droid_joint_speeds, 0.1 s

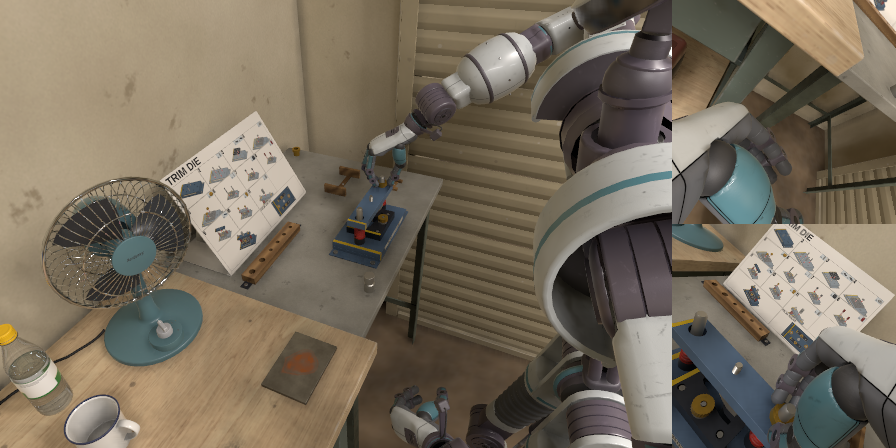R joints 62 102 -81 128 55 -26 35, 443 -469 994, 5 4 -100, 97 22 6, 20, tips 21 37 153, 33 78 154, 9 78 155. L joints -16 49 -39 125 36 -23 77, 221 25 778, -20 -90 -39, -87 -2 49, 40, tips 21 -27 153, 30 -88 155, 6 -88 154. Torso joints 558. Base. Camera 211 596 1695, 26 -74 -62, -95 -31 -4

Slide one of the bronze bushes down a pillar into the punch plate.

[0.02, 0.00, -0.02, 0.01, -0.07, -0.03, 0.10, 0.95, -0.006, -0.034, 0.012, 0.003, 0.023, 0.009, 0.004, 0.020, 0.013, 0.00, 0.00, 0.00, 0.00, 0.00, 0.00, 0.00, 0.66, 0.000, 0.000, 0.000, 0.000, 0.000, 0.000, 0.000, 0.000, 0.000, 0.000, 0.000, 0.000, 0.00]
